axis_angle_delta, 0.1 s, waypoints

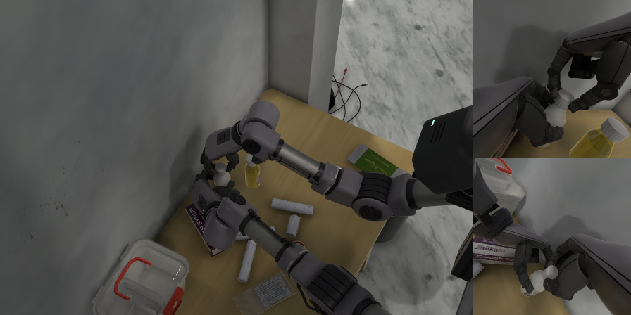R 710 -142 125, 0 1 -100, 90 44 0, 19, tips 14 31 123, 22 64 124, 5 64 124, -12 43 55, -28 40 50. L 713 -139 75, -4 -82 -57, -100 6 -1, 37, tips 14 -21 124, 23 -73 125, 5 -73 125, -12 -43 55, -28 -40 51. Base. Camera 231 619 1600, 26 -46 -85, -90 -44 -4

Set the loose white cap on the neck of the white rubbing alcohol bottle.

right position: 0.1 0.1 -0.1; rotation: -0.01 0.01 -1.00 45.9; gripper: 0.5; thumb: 0.4 2.9 -1.2; index: -0.1 -1.3 -0.4; middle: 0.0 -1.4 -0.6; ring: 0.0 0.0 0.0; little: 0.0 0.0 0.0
left position: 0.0 0.1 -0.3; rotation: 0.55 0.83 -0.06 0.5; gripper: 2.4; thumb: 0.3 -3.4 -1.1; index: -0.1 1.8 -0.4; middle: 0.0 1.8 -0.6; ring: 0.0 0.0 0.0; little: 0.0 0.0 0.0
base: 0.0 0.0 0.0
